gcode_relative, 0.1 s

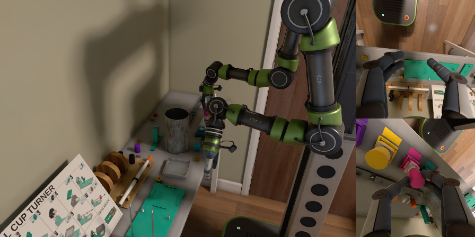R 432 -321 912, -8 26 -96, -64 73 25, 20, tips 0 -19 146, 12 18 147, -12 19 146. L 293 250 993, 0 0 -100, 0 100 0, 47, tips 0 33 145, 12 -31 147, -12 -31 147. Base. Camera 157 1104 1751, 25 -81 -53, -95 -30 2

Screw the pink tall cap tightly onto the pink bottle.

T1 G91 G1 X0.2 Y0.3 Z-2.0 A0.4 B0.2 C-11.4 S5.4
T2 G91 G1 X0.0 Y0.0 Z0.0 A0.0 B0.0 C0.0 S47.4
